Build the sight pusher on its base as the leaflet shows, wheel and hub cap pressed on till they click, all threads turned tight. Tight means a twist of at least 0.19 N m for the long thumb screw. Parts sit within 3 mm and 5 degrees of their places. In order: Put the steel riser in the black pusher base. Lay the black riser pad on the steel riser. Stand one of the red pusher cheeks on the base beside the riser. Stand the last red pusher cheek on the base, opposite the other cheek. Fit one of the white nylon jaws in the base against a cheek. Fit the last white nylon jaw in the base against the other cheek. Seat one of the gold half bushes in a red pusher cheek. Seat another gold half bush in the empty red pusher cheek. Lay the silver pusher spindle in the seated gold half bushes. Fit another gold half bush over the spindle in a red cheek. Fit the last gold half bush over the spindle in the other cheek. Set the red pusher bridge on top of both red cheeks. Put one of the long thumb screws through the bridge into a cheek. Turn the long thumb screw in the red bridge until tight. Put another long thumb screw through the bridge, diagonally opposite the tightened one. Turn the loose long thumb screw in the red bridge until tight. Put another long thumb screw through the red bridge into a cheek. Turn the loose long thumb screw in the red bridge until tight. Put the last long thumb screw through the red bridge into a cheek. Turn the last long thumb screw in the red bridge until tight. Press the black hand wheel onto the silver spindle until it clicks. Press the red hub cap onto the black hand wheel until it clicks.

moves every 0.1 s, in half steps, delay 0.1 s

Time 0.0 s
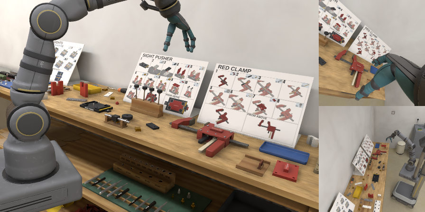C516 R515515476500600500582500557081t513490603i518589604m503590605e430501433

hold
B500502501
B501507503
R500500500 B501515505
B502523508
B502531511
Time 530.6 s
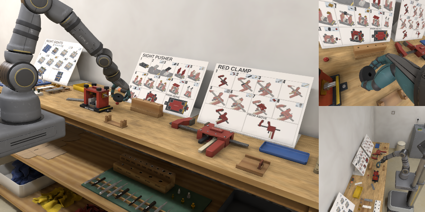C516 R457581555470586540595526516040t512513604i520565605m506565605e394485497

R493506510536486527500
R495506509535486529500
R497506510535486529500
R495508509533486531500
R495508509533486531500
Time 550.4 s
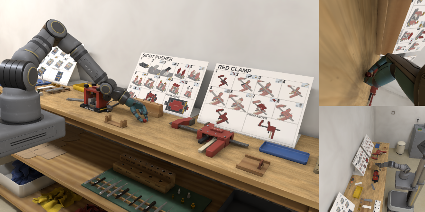C516 R489601539551565443575500566008t512524605i513552606m505537555e391514540

Rt501497500i500502500m500500499
Rt501495500i500507499m500500501
Ri500507499m500500504
Rt500499500
Ri500502500m500500503
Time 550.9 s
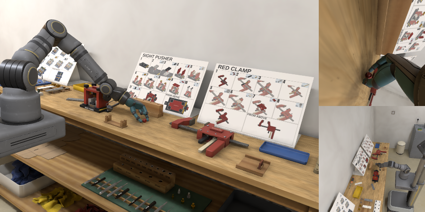C516 R489601539551565443575500566015t513519605i513557605m505537556e391514540

Rm500500504
hold
Rm500500502
Rm500500501
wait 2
R501498498503500503500
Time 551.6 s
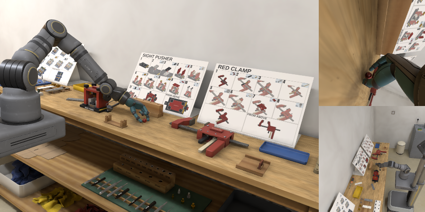C516 R489601539551565443575500566016t513520605i513560605m506536562e391514540

R502498499508500509500
R503498497518500516500
R506496495527500522500
R506496493531500528500
R506494493535500531500
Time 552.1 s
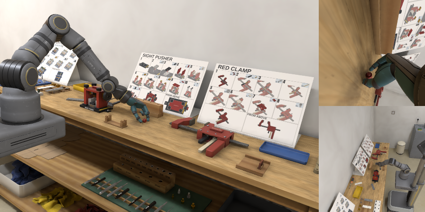C516 R489601539544575451575500566016t512520605i513560605m506536562e396508535

R506496495535500531500
R506496495535500531500
R506496495535500531500i500499500
R506498493534500533500
R506498493536500534500
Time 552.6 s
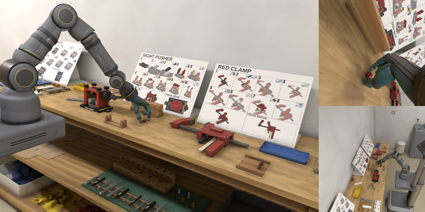C516 R489600539524593473575500566016t512520605i512559605m506536562e410498515

R506498493537500532500
R508498494537500532500
R508498494535500531500
R508498494537500532500
R506500495537500532500
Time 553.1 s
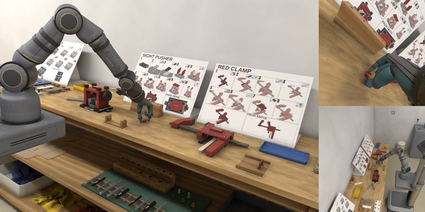C516 R490600538498600501575501566015t512520605i513559605m506536562e424500487

R506500495537500532500
R506502495533500529500
R506500495527500522500
R505500497518500516500e515522477
hold
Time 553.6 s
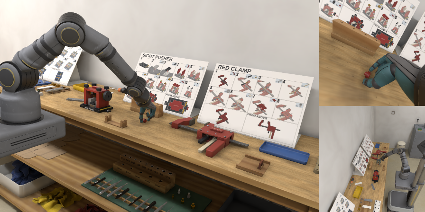C516 R490600537480595523575500566015t512520605i513559605m506536562e430507476

R500500500505500504500
hold
hold
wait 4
R499502504
hold
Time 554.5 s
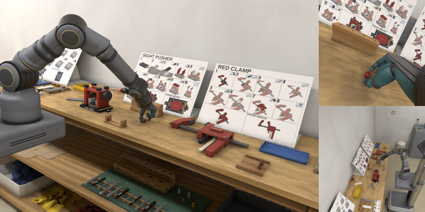C516 R490600537478594526575500566015t512520605i513559605m506536562e431508474

hold
hold
Rt500503500i500497500
Rt500505500i500495500
Rt500505500i500495500
Rt500505500i500494500
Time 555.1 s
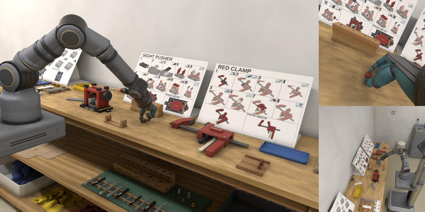C516 R490600538478594526575500566012t513522605i513557605m506536562e431508474

Rt500504500i500494500
Rt500502500i500496500
R500500500t501504498i501495498
Rt501509497i502491497m500500498
R500498500t501513496i502488496m500500497
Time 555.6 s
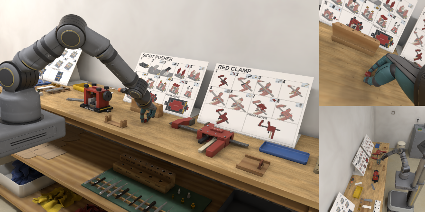C516 R490600538478594526575500566007t513525604i513552606m506537562e431508474

R499490502
R494480505500498500500m500500497
R477464516500494500500
R456450529500492500500m500500497
R430446546500486500500
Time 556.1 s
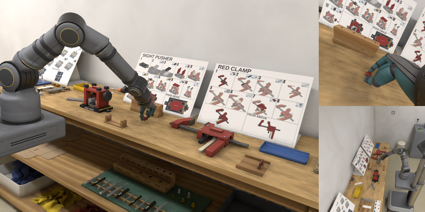C516 R489597538477594526574500567006t513526604i513551605m506537558e429506475

R410452557499484502500
R397462568499480502500m500500498
R390470570499478502500
R389472572500478500500
R392472568500478500500m500501498
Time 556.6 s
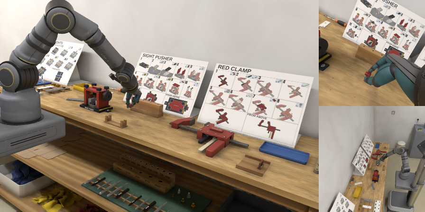C516 R470587551474594523566500575006t513526604i513551605m506537555e420496479

R405476562500482500500
R420484552499486502500
R446492536
R467498521
hold
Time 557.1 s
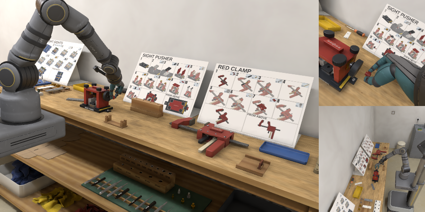C516 R449583564472594519556500583006t513526604i513551605m506538553e412491484

hold
hold
hold
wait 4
R498502501
R495502503500502500500
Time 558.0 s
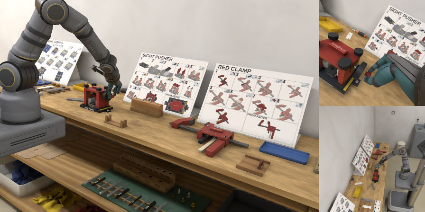C516 R448583565471594519556500583006t513526604i513551605m506538553e412491484

R492502506
R492500506
R492500506501502498500
R492500506
R494500505
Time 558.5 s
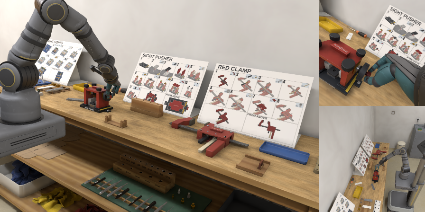C516 R446583566472594519557500582006t513526604i513551605m506538553e411491484

R497500503
hold
R499500502
Rt503512496i502489496
hold
hold
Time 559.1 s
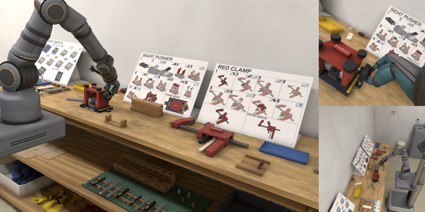C516 R445583566472594520557500582006t513526604i513551605m506538553e411490484

R498500501t503518494i503483493
R494500505t503523491i504478490
R492500506t503524491
R489498509
R486500511
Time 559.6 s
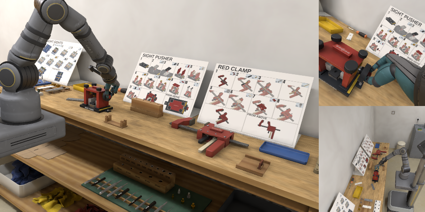C516 R445583567473594520557500582005t512526604i513551605m506538553e411490484

R484500512
R481500513
R479500515
hold
hold
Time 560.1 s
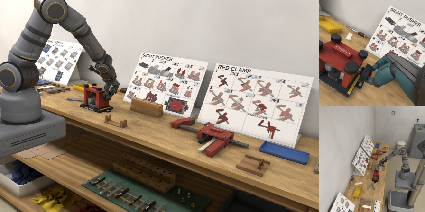C516 R445583567473594520558499581005t511527604i513551605m506538553e410490485

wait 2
R482500511
R488500507
R494500505
R500500500
R505500497
R507500496
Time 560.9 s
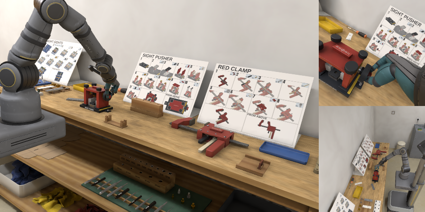C516 R445583567473594519558500582005t511527604i513551605m506538553e411490485

Rt503523491i504478490
R505500497
hold
hold
hold
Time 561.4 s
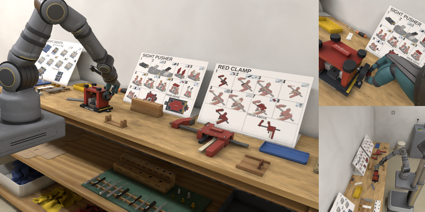C516 R446583566472594520557500582005t510527604i515551605m506538553e411491484

hold
hold
hold
Rt506523491
hold
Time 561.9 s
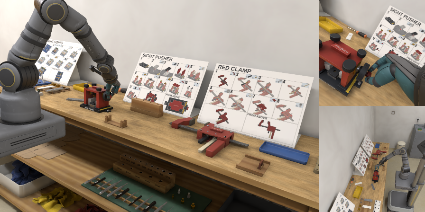C516 R446583566472594520557500582005t509527604i515551605m506538553e411491484

hold
R502500499
R505500497
R507500496
R510498495
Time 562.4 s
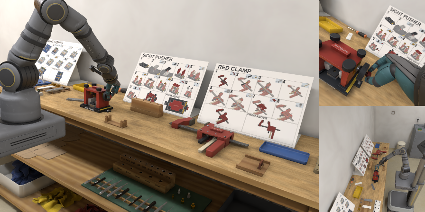C516 R446583566472594519557500582005t510527604i515551605m506538553e411491484

R510498495
Rt507523491
R504500499
hold
hold
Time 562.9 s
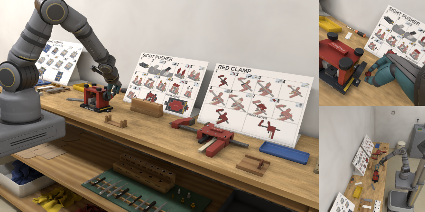C516 R447583565472594519557500582005t512527604i515551605m506538553e412491484

R500500500
hold
hold
hold
R498500501500502500500
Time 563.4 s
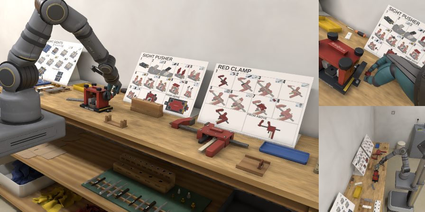C516 R447583565472594520557500582005t513527604i515551605m506538553e412491484

R495500503498506499500
R493500504499508498500
R492498506497508497500
R492498506t503523490
R494498507
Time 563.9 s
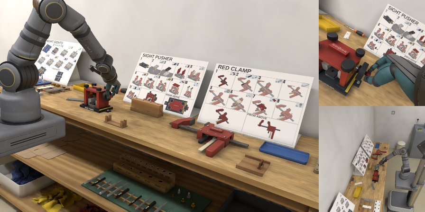C516 R446583566474595520560500580005t513527604i515551605m506538553e410490484

R494500505
R495500503
R495500503
hold
hold
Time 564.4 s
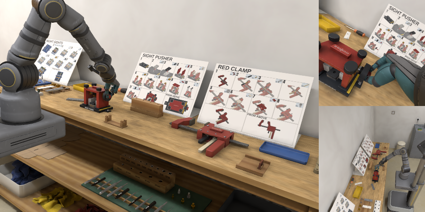C516 R445583566475595519561500579005t512527604i515551605m506538553e409489485

R497500503
R494500505
R489500507
R486500511
R482500511
R479500515
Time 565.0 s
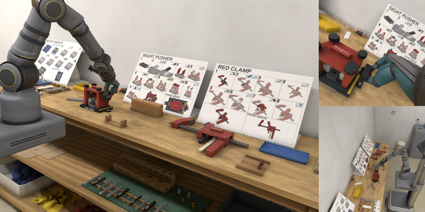C516 R445583567475595519561500579005t511527604i514551605m506538553e409489486

R477500516
R474500517t505522491
hold
hold
hold
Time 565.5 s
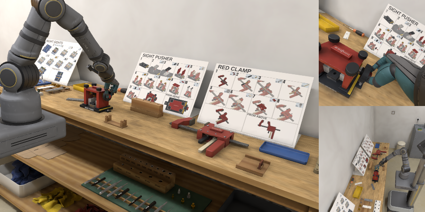C516 R444583567476595519563500578004t509527604i513551605m506538553e407489487

hold
R480502513
R485502510
R493502504
R500502500
R505502497
R507500496
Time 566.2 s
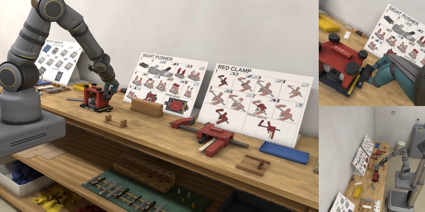C516 R444583567475595519562500579005t510527604i513551605m506538553e408489486

hold
hold
hold
hold
hold
hold
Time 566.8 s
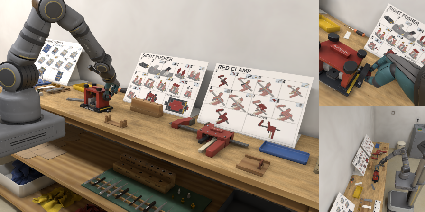C516 R445583566475595519561500579005t511527604i515551605m506538553e409489485

R502500499
R505500497
R507500496
R510500495
hold
